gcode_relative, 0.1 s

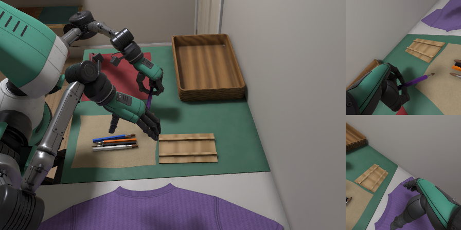R 473 -153 234, 0 0 -100, 100 0 0, 96, tips 15 -12 123, 21 106 124, 4 106 125, -13 107 122, -28 104 102. L 494 184 78, 0 -8 -100, -96 29 -2, 2, tips 18 -34 107, 19 -56 108, 7 -45 62, -11 -43 56, -22 -42 51. Base. Camera 589 -859 937, -1 74 -68, 100 2 0

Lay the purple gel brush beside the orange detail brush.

T2 G91 G1 X-4.3 Y-9.5 Z0.2 A-0.6 B0.8 C-3.8 S0.2
